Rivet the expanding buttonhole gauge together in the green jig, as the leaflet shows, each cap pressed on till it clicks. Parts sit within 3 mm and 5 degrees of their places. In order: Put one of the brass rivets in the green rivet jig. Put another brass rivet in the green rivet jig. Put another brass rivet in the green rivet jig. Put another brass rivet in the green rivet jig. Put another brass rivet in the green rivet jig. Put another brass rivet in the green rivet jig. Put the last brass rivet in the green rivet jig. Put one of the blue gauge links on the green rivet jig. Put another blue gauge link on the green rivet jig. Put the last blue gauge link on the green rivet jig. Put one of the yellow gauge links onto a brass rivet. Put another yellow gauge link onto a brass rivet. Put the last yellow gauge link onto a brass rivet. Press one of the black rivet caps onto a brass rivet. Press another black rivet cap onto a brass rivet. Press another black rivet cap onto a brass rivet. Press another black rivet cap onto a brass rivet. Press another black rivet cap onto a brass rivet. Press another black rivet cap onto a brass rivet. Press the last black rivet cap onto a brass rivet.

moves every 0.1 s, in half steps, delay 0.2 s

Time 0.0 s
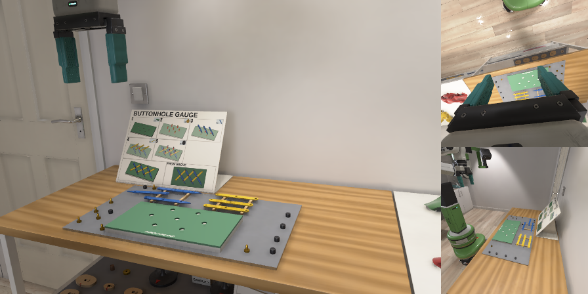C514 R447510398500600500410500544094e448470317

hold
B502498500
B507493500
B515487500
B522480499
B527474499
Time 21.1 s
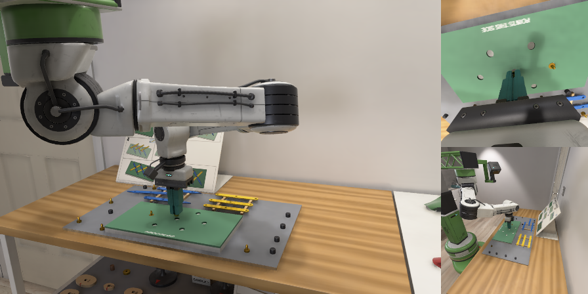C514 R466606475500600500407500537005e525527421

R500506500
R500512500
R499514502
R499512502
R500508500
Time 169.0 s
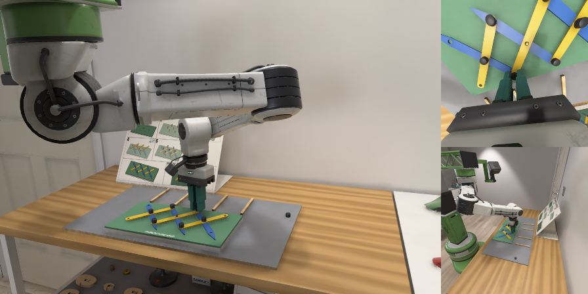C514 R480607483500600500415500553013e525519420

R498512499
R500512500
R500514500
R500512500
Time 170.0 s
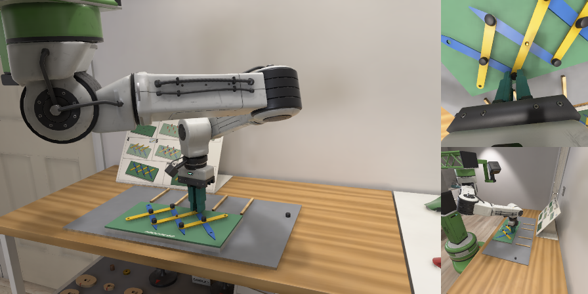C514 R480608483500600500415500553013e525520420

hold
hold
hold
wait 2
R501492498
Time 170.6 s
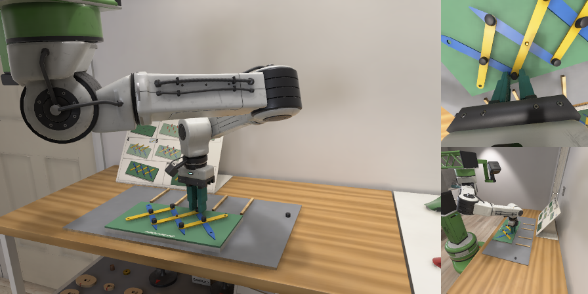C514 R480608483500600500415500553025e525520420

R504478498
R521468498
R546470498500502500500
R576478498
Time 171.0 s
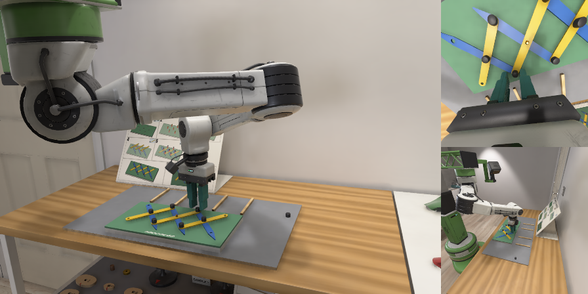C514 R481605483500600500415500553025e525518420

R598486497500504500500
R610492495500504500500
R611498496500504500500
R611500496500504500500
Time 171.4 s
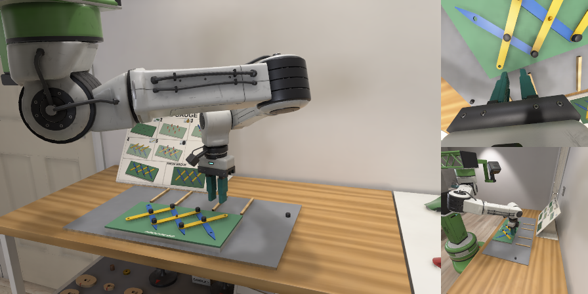C514 R494601483500600500416500554025e527515412

R611500496500504500500
R612500494501504498500
R611502496500504497500
R605506494
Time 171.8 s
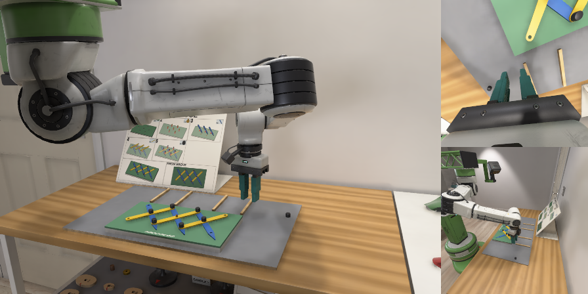C514 R518601482499600500418499557025e528516404

R593514498500504500500
R568522497
R540530499
R518526498
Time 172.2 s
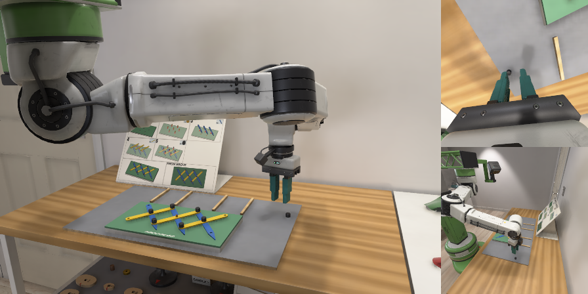C514 R539602481499600500419500559025e528519403

R506518499
R502508501
R499502502
hold
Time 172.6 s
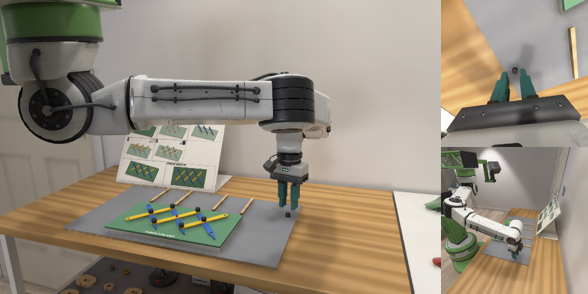C514 R545607481499600500420500559025e528523405

hold
hold
R500512500
R498522499
R498526499
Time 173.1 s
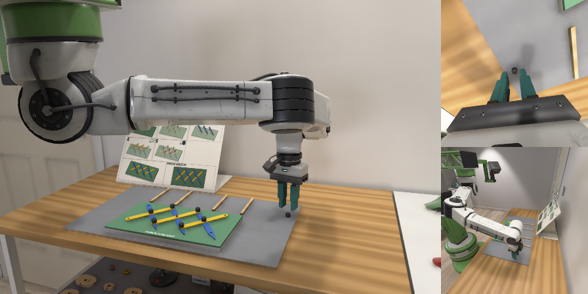C514 R545608481500600500420500559025e528523405

R500522500
R500518500
R500510500
hold
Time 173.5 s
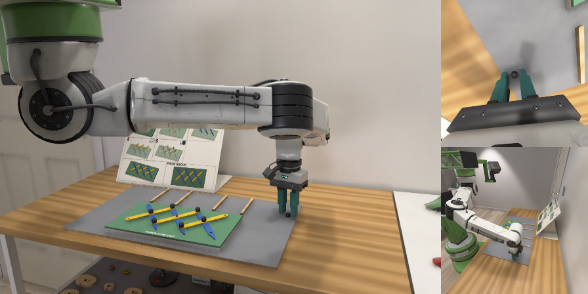C514 R545613481500600500419500559025e528526405

hold
hold
R498500499500502500475
hold
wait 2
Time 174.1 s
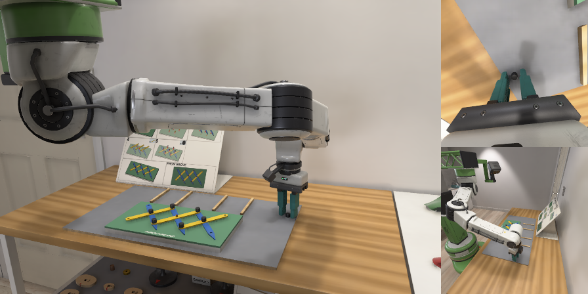C514 R545614481500600500420500560025e528527406

hold
hold
hold
hold
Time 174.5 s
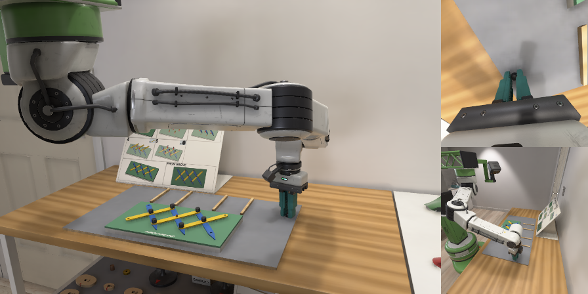C514 R545614481500600500420500560013e528527406

R500492500
R500478500
R496458499
R488442499
R465444497
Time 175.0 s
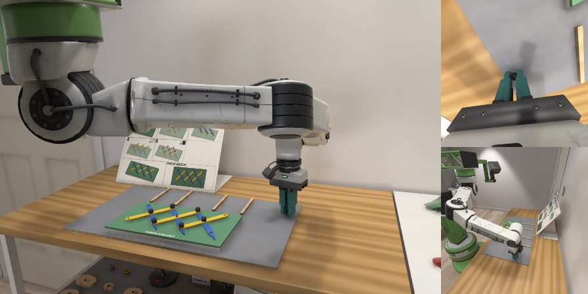C514 R545611481500600500420500560013e528526405

R432460495
R404480493
R394490493
R394496493
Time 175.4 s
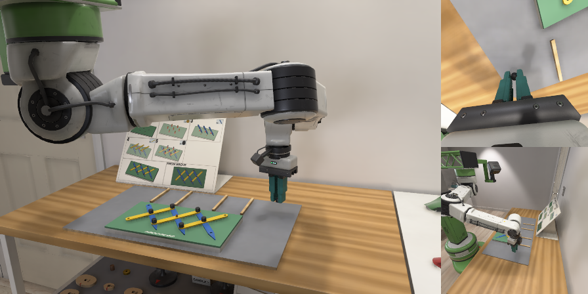C514 R537602481500600500420500560013e528518402

R394498493e499498504
R394500493e499498512
R394500493e499496519
R394498493e497492532
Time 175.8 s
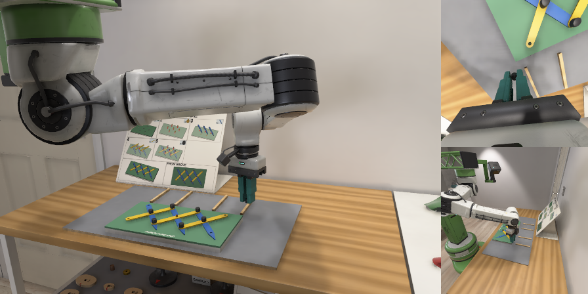C514 R513601479500600500420500560013e528515402

R394502493e496500536
R394500493e495502541
R394500493
R399500494
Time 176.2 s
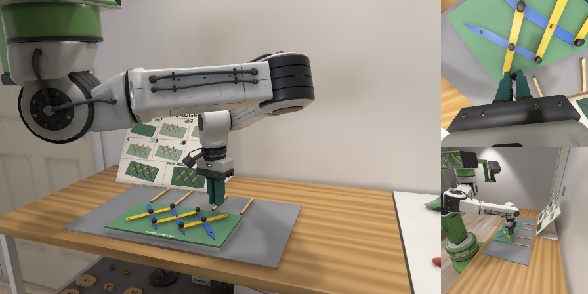C514 R491601477500600500420500560013e528514408

R410506495
R427510495
R449514496
R470514498
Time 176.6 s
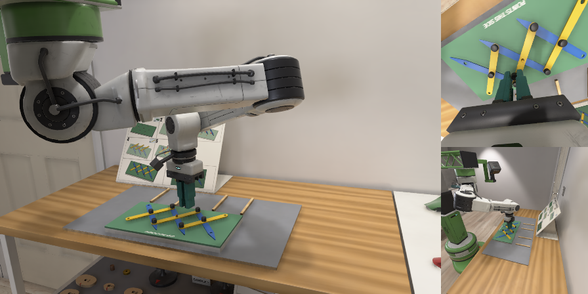C514 R471602476500600500420500560013e526515418

R486510500
R496506499
hold
hold
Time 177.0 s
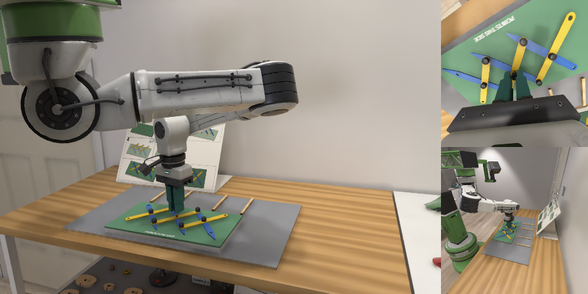C514 R466604475500600500420500560013e524518424

hold
R500504500
R500510500
R498512499
R498510499
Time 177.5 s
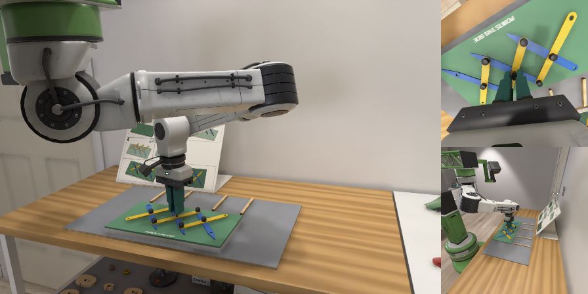C514 R466605475500600500420500560013e524518424

R500506500
R502504501
hold
hold
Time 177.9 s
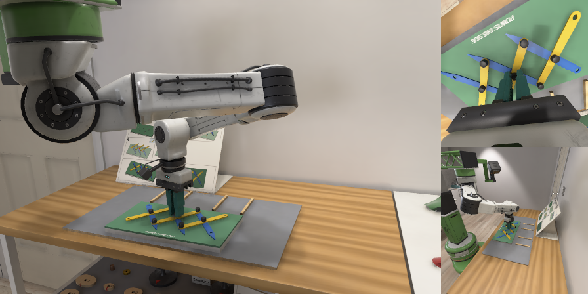C514 R466607475500600500420500560013e524520424

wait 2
R500504500
R498510499
R498512499
R500514500
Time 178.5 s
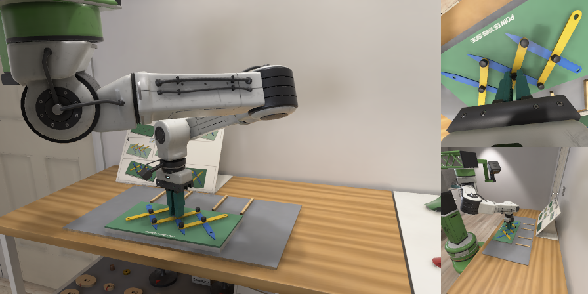C514 R466607475500600500420500560013e524520424

R500514500
hold
R500506500
R500500500
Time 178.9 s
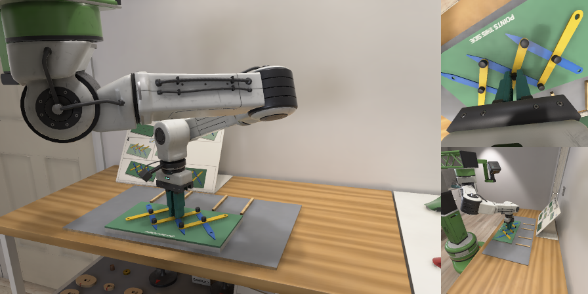C514 R466608475500600500420500560013e524520424

R500498500
hold
hold
hold
R498500499500500500523
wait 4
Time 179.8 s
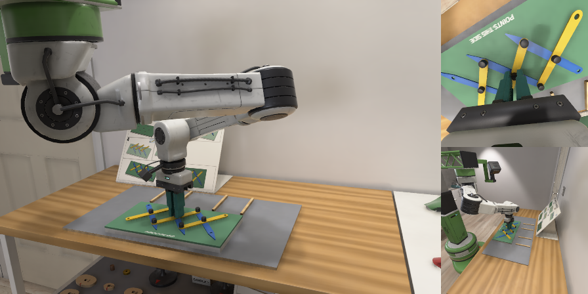C514 R465608475500600500420500560013e524520424

hold
R500492500
R500480500
R500464500
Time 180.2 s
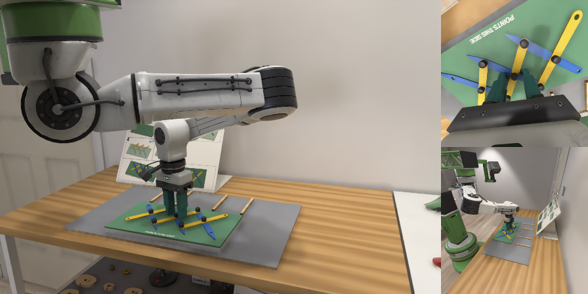C514 R465608475500600500420500560036e524520424

R500448500
R500432500
R501418498e500452486
R500416500e502452484
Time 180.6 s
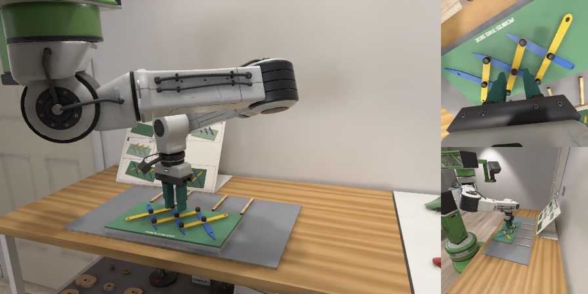C514 R465601475500600500420500560036e524515424

R500426500e499460487
R500442500
R500458500
R498474499
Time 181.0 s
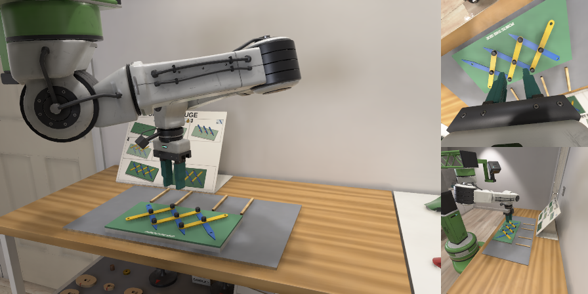C514 R465585475500600500420500560036e524506421

hold
R500498500
hold
hold
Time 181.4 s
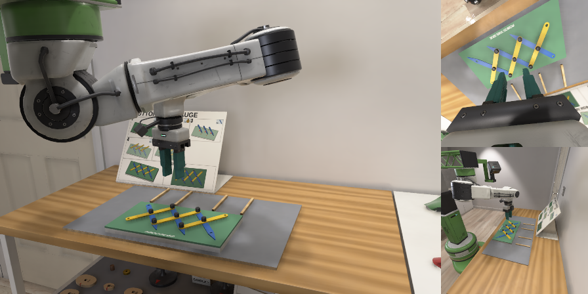C514 R465579475500600500420500560036e524502420

hold
hold
hold
hold
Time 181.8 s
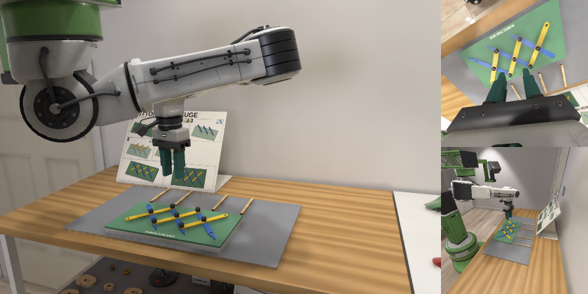C514 R465579475500600500420500560036e524502420

hold
hold
hold
hold
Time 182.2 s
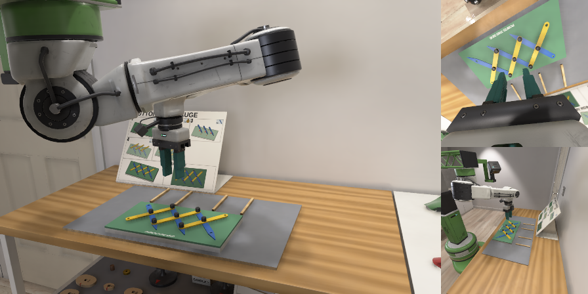C514 R465579475500600500420500560036e524502420

done
